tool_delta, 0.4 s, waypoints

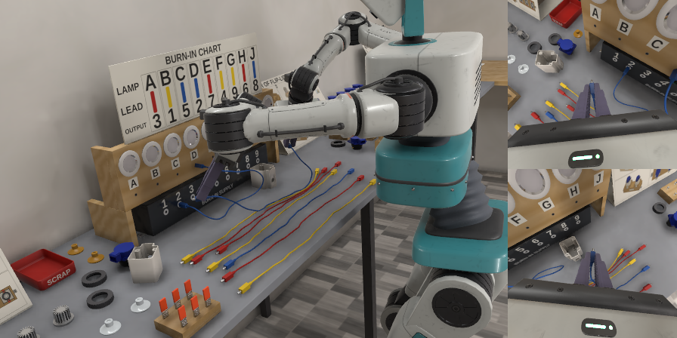R 62 463 1450, -19 83 52, 97 9 22, 11. L -187 483 1151, -55 83 1, -9 -7 99, 11. Base. Camera 1393, -4 35 94, 99 11 0

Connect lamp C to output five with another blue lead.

R480425453523496474489 L515522473482498520489 B500500500
